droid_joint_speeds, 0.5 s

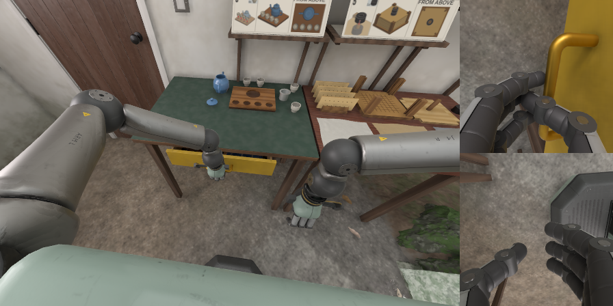R joints 100 43 -117 136 -71 -9 0, 348 -190 802, 1 0 -100, -100 -1 -1, 20, tips 0 -20 145, 23 18 147, 0 18 146, -23 18 147. L joints 87 23 -122 97 -52 -24 -19, 549 117 688, 31 0 -95, 95 0 31, 0, tips 0 -7 138, 23 1 145, 0 -15 150, -23 2 145. Torso joints 661. Base. Camera 127 9 1382, 62 8 -78, 13 -99 0

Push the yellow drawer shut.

[0.00, 0.00, 0.00, 0.00, 0.00, 0.00, 0.00, 0.84, 0.000, 0.000, 0.000, 0.000, 0.000, 0.000, 0.000, 0.000, 0.000, 0.000, 0.000, 0.000, 0.00, -0.01, 0.00, -0.04, 0.01, 0.02, -0.02, 1.00, 0.000, 0.000, 0.000, 0.000, 0.000, 0.000, 0.000, 0.000, 0.000, 0.000, 0.000, 0.000, 0.000, 0.000, 0.000, 0.000]
